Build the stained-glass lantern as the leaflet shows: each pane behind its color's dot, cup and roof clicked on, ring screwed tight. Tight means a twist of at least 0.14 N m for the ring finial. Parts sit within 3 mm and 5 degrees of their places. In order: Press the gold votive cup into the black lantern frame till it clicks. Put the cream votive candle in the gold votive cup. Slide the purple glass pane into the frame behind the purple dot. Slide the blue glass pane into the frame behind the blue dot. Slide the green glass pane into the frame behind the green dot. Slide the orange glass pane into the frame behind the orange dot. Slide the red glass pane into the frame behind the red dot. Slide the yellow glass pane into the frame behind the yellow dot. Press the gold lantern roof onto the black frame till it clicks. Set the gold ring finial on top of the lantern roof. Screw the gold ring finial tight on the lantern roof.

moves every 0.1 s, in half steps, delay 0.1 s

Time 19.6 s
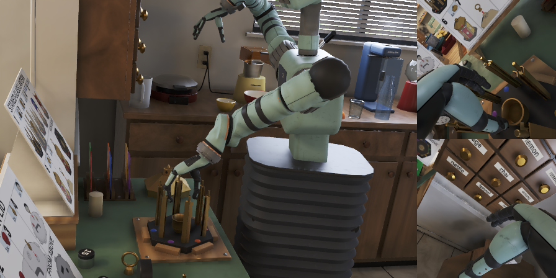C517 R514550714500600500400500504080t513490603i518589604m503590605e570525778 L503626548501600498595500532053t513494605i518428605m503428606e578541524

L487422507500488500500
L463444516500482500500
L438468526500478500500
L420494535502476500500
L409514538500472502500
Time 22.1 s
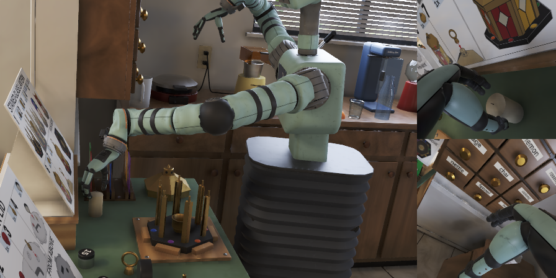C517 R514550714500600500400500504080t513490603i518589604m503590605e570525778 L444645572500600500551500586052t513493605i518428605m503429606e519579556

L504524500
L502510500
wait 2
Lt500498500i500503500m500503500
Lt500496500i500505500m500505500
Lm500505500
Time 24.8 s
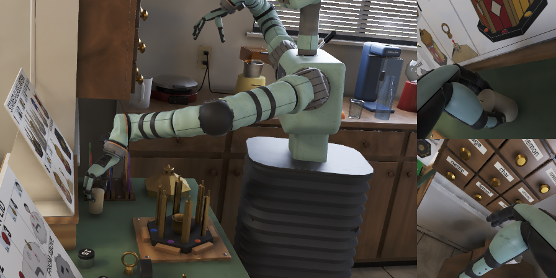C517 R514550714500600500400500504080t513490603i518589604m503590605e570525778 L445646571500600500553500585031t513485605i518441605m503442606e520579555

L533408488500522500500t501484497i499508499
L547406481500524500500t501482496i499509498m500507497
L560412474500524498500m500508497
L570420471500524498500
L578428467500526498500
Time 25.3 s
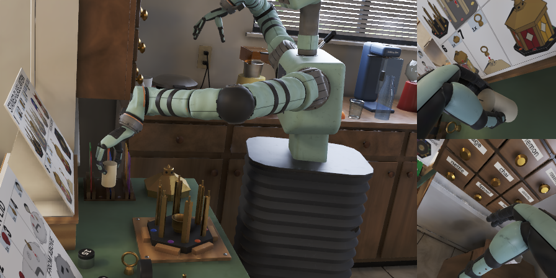C517 R514550714500600500400500504080t513490603i518589604m503590605e570525778 L456621567499600499570501571030t513485605i517441605m503442605e535562537

L584436465500526498500
L591446464500524498500
L595454462500524498500
L597462460500524498500
L597472460500524498500
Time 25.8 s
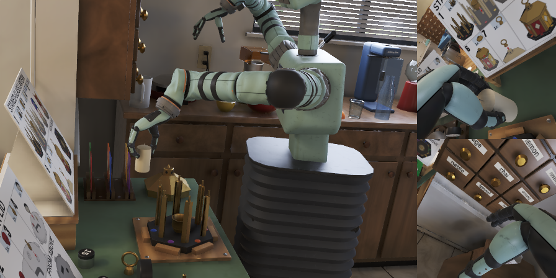C517 R514550714500600500400500504080t513490603i518589604m503590605e570525778 L480606557498600499585502552030t514485605i517441605m503442605e563547525

L595486460500524498500
L589500464502522498500
L568522474502520498500
L543542483500516498500
L521564491t500485497i500508498m501507498
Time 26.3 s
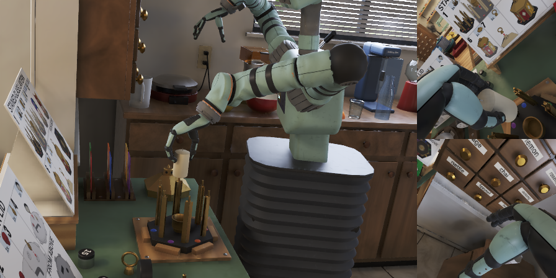C517 R515550714500600500400500504080t513490603i518589604m503590605e570525778 L502608548499600500594501534030t514485605i517441605m503442605e586534527

L506576496t500483497i500509498
L502578500t499485497i500508498
L504572500t500483497i500509498
L504552500t500482496m500508497
L504532502t501482496
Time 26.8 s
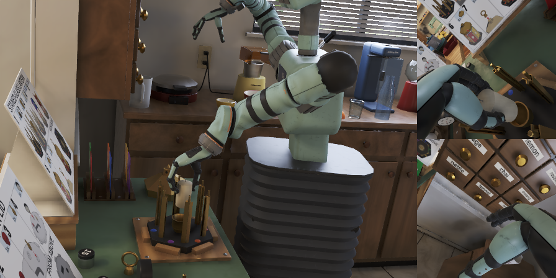C517 R514550714500600500400500504080t513490603i518589604m503590605e570525778 L503629547500600500595500532031t513485605i518442605m504441605e577541524

L504516502
hold
hold
hold
hold
L500504502
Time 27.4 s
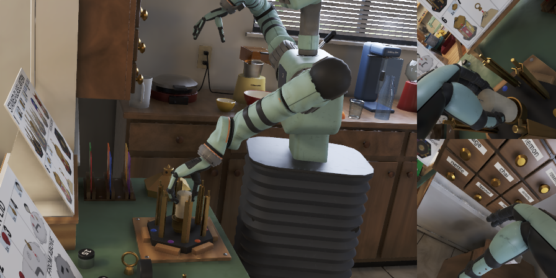C517 R514550714500600500400500504080t513490603i518589604m503590605e570525778 L503632547500600500595500532030t513485605i518442605m503442605e576543523

L498512504502500500500
L500516502
L502520500
L502520500
L502518500
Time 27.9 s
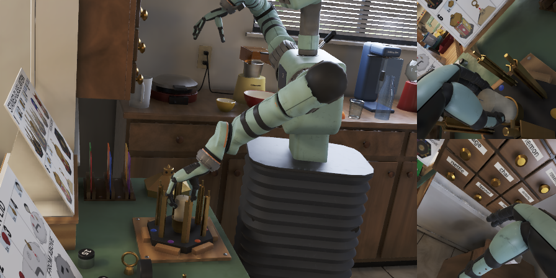C517 R514550714500600500400500504080t513490603i518589604m503590605e570525778 L503637548500600501595500532030t513485605i518442605m503442605e573546523

L504510502
hold
hold
Lt501487497i499507498m500506498
Lt500496500i500502500m500502500
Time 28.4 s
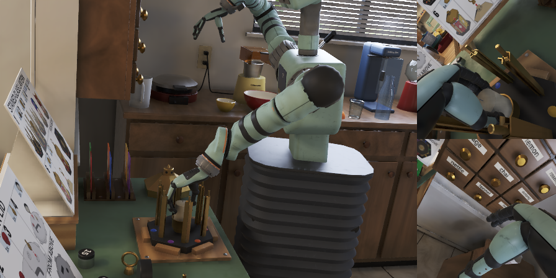C517 R514550714500600500400500504080t513490603i518589604m503590605e570525778 L503639548500600501595500532031t513485604i518441605m503441605e572547523

Lt500501500i500499500m500499500
Lt500501500i500499500m500499500
Lt500502500i500498500m500498500
Lt500502500i500498500m500498500
Lt500505500i500493500m500493500
Li500492500m500492500
Lt500502500
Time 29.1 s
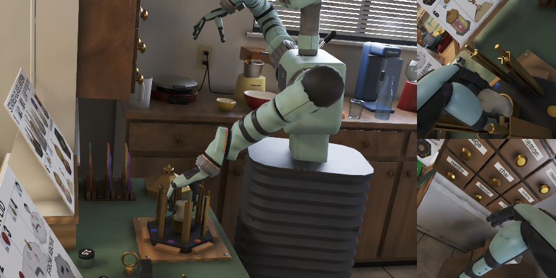C517 R514550714500600500400500504080t513490603i518589604m503590605e570525778 L503639548500600501595500532038t513489605i518437606m503437606e572547523

hold
hold
hold
L502494500
L500484500
L500470500
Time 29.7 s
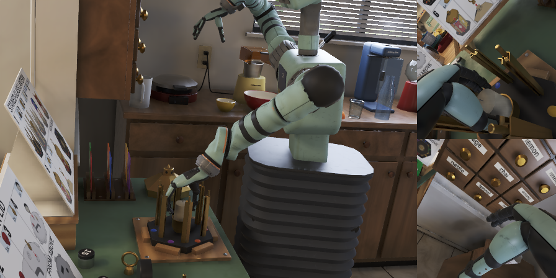C517 R514550714500600500400500504080t513490603i518589604m503590605e570525778 L503639548500600501595500532047t513491605i518431605m503431606e573547523

L502452502
L502438502
L502430500
L502426502
L502432500e534476508
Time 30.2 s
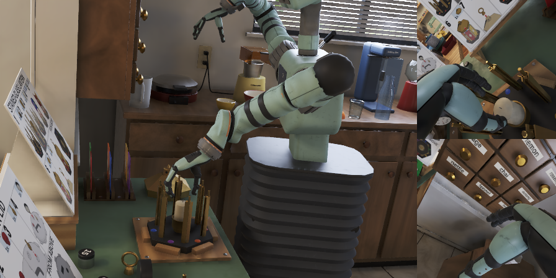C517 R514550714500600500400500504080t513490603i518589604m503590605e570525778 L503624548500600501595500532047t513491605i518431605m503431606e580538525

L502440500e530484506
L502454500
L502470500
L502484500
hold
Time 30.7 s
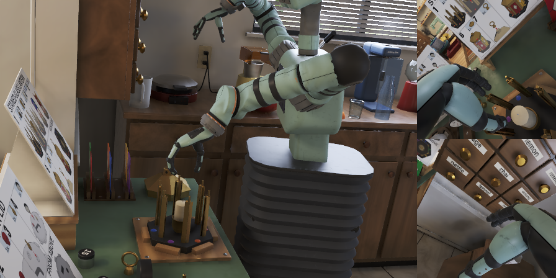C517 R514550714500600500400500504080t513490603i518589604m503590605e570525778 L503612548500600501595500532047t513491605i518431605m503431606e585535526

hold
hold
B500498505
L502496502 B501491518
B503483535
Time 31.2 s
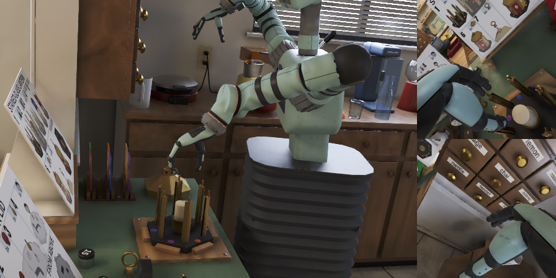C517 R513549712500600500400500501080t513490603i518589604m503590605e567525779 L505612546500600501594500535047t513491605i518431605m503431606e589535528

B505477549
B505473557
B505473558
B505476552
B504482539
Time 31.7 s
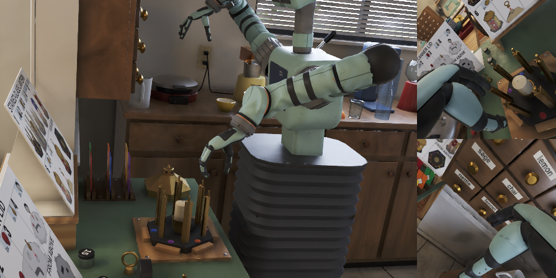C517 R501550710500600500401500483080t513490603i518589604m503590605e545525783 L524611545500600500586500551047t513491605i518431605m503431606e607535538

B502490521
hold
hold
hold
hold
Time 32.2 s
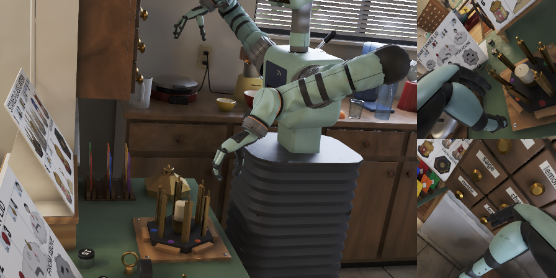C517 R498550707500600500403500478080t513490603i518589604m503590605e535525784 L529612544500600501583500556047t513491605i518431605m503431606e615535545

hold
hold
hold
hold
L501498503t500498500i500501500m501501500
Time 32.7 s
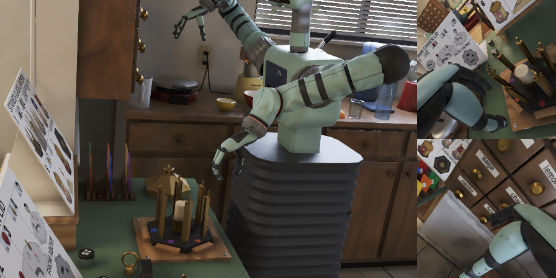C517 R497550708500600500402500478080t513490603i518589604m503590605e535525784 L529612544500600501583500556047t513491605i518431605m503431606e615535544

L490498511500502500500t500493500i500506500m501507500
L476500526500504500500t500487500i500512500m500512500
L461504542500508500500t500488500i500512500m500513500
L446506554500510500500t500498499i500502499m500502499
L435508562500512500500t501492498i499505499m500503499
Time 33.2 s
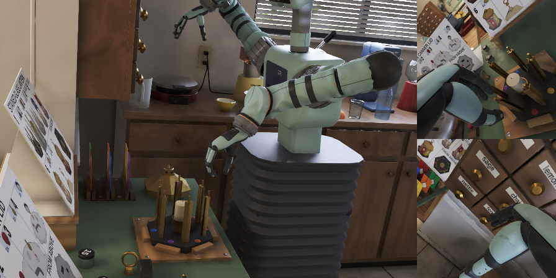C517 R498550707500600500402500478080t513490603i518589604m503590605e535525784 L522613551500600501586500552024t513479605i518442606m503443606e609538541

L430508569499514502500t500497500i500503500m500502500
L429508573499514502500t500496500i500504500m500503500
L426508574499514502500t500492498i500506499m500504499
L427508572499514502500t500501500i500501500m500501500
L427508572500514500500t500496499i500503499m500502499e400540515
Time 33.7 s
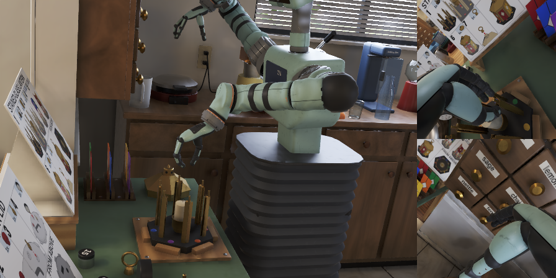C517 R497550707500600500402500478080t513490603i518589604m503590605e535525784 L500616571500600500592500539013t513472603i518447605m503446605e580555537

L427508572500514500500t500504502i500498501m500500501
L429508573499514502500t500502501
L429508573499514502500
L427508572499514502500t500501500
L428510570501514503500
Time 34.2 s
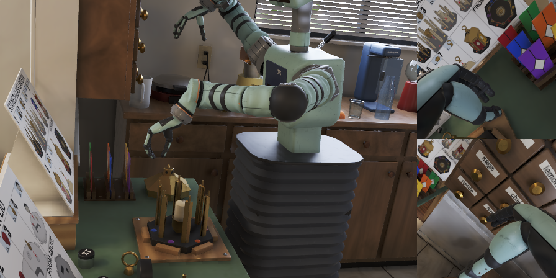C517 R497550708500600500402500478080t513490603i518589604m503590605e535525784 L479619591501600500596499527017t513475604i518446605m503446606e555565546

L430508569501514503500
L437506561499512502500
L447506552499510502500
L463504536501508503500
L478500522501506503500
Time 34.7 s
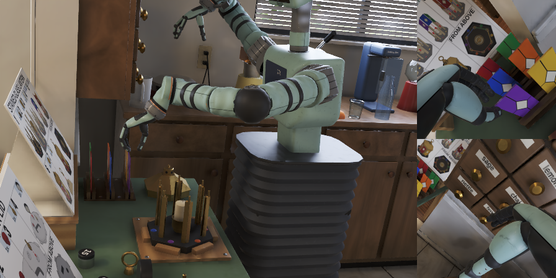C517 R497550708500600500402500478080t513490603i518589604m503590605e535525784 L463622607501600500599499517017t513476604i518446605m503446606e539570558

L490498509
hold
hold
hold
hold
hold
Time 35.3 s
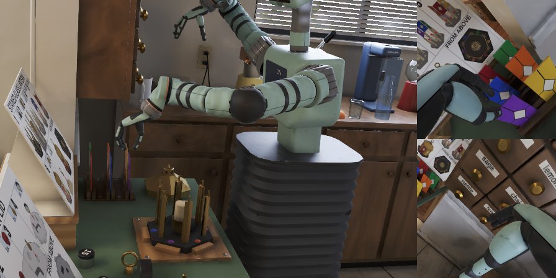C517 R497550708500600500402500478080t513490603i518589604m503590605e535525784 L461622608500600500599500515017t513476604i518446605m503446606e538571559

L502510501
L502526501
L504536501
L502540501
L502534501e496516505
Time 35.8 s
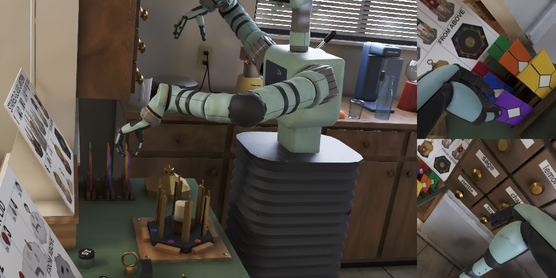C517 R497550708500600500402500478080t513490603i518589604m503590605e535525784 L461630608500600500599500515017t513476604i518446605m503446606e538575560

L504524501
L503510499
hold
hold
hold
Lt500497500i501503500m500503500
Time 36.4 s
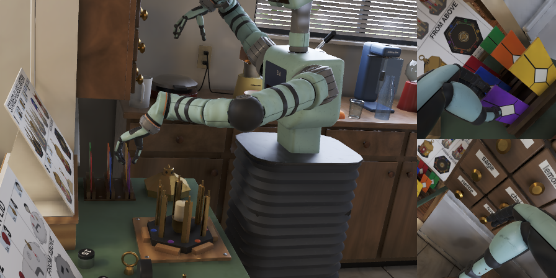C517 R498550708500600500402500478080t513490603i518589604m503590605e535525784 L461633608500600500599500515017t513476604i518446605m503446606e538576560

hold
Lt500496500
Lt500496500i500503500m500503500
Lt500496500i499503500m500503500
Lt500495499i499504499m500504499
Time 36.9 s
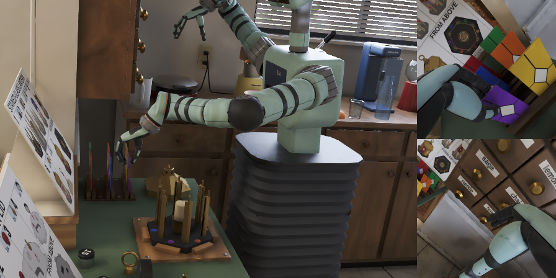C517 R497550708500600500402500478080t513490603i518589604m503590605e535525784 L461633608500600500599500515008t513471604i518450606m503450606e538576560

Lt501495500i499504499m500504499
Lt501495500i500505499m500504499
Lt501496500i500504499m500504499
Lt501495498i500505498
Lt500494498i499505498m500503498
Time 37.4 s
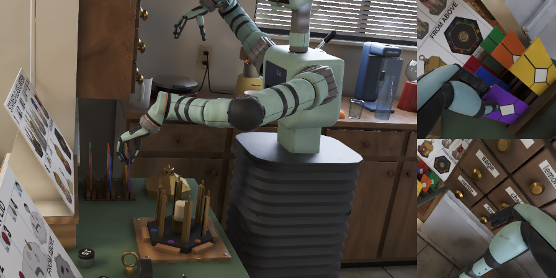C517 R497550708500600500402500478080t513490603i518589604m503590605e535525784 L461633608500600500599500515000t514467605i518454605m503455605e538576560

Lt500493498i499505498m500504498
L502494501t500490497m501505498
L502478501i500505498m501505498
L503460499t500490496
L505442497500496500500
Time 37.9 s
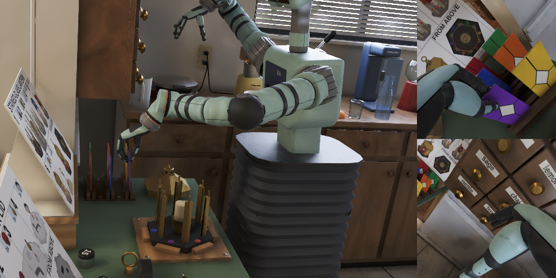C517 R497550708500600500402500478080t513490603i518589604m503590605e535525784 L461631608500600500599500515000t513466605i518455604m504456604e538575560

L507428492500490500500
L515420475500480500500
L524416453498472499500
L534422436498468499500
L540430425500468500500
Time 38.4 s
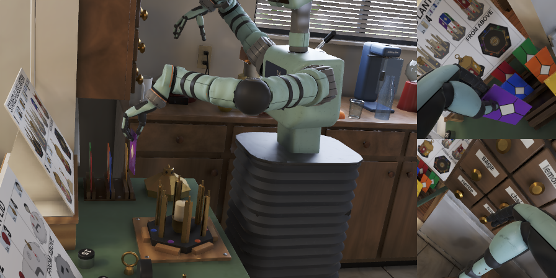C517 R497550708500600500402500478080t513490603i518589604m503590605e535525784 L466609599500600500594501535000t513466604i518455604m504456604e542562554

L543440417500468500500
L544448414501466498500
L545452412501466498500
L547458410499466497500
L548462407498466499500
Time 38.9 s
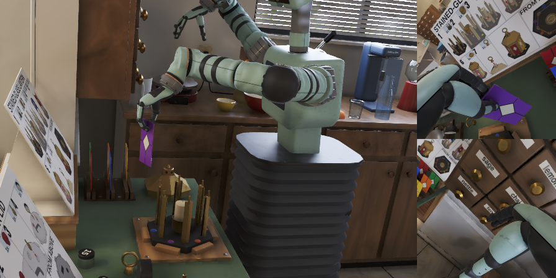C517 R497550708500600500402500478080t513490603i518589604m503590605e535525784 L476597578499600500581500559000t513466604i518455604m504456604e554553547

L548466407498466499500
L550472407499466497500
L551476405501466498500
L550482403500466500500
L549490405498468499500
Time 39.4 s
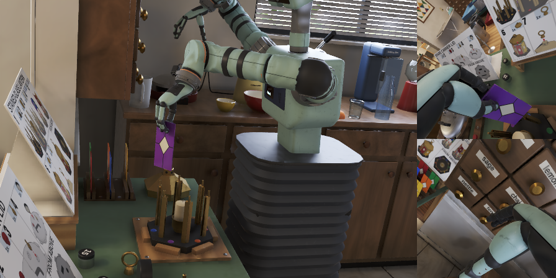C517 R498550708500600500402500478080t513490603i518589604m503590605e535525784 L490589553500600500558500582000t513466604i518455604m504456604e570546540

L545500418498472499500
L536512432498474499500
L524518455498480499500
L513520479500488500500
L506512494
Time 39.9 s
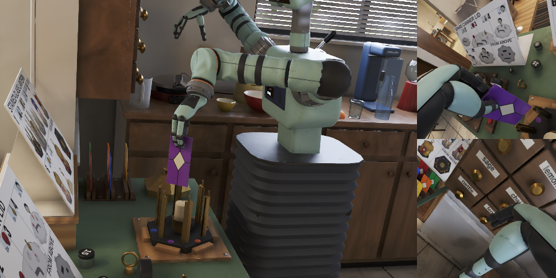C517 R498550707500600500402500478080t513490603i518589604m503590605e535525784 L499593534500600500537500593000t513466604i518455604m504456604e581546538

L503502499498498499500
hold
hold
hold
hold
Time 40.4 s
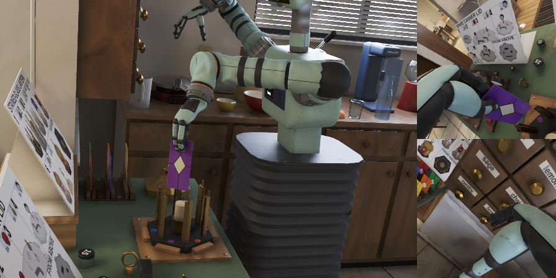C517 R498550707500600500402500478080t513490603i518589604m503590605e535525784 L499594534500600499536501593000t513466604i518455604m504456604e581546538

L503500503500504500500
L504504506497506501500
L505510504497504501500
L504514501499504502500
L502516501
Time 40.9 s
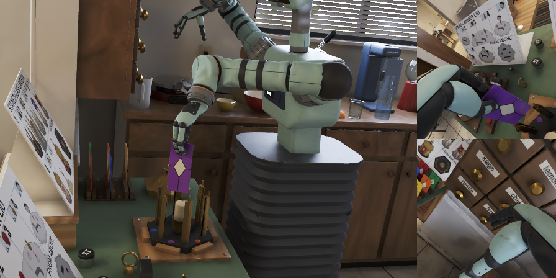C517 R498550707500600500402500478080t513490603i518589604m503590605e535525784 L499597534499600498540502592000t513466604i518455604m504456604e582547538

L501518503500500500500
L501518503
L502514501
L502512501
L502512501
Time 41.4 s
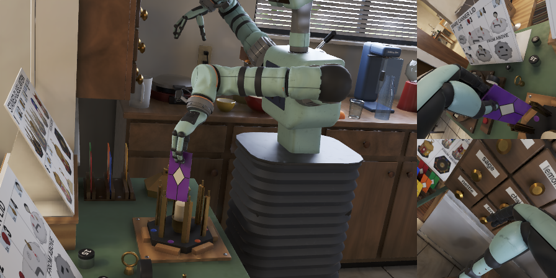C517 R497550707500600500402500478080t513490603i518589604m503590605e535525784 L499601534499600498540502592000t513466604i518455604m504456604e582548538

L502506501
hold
hold
L501510503
L501526503
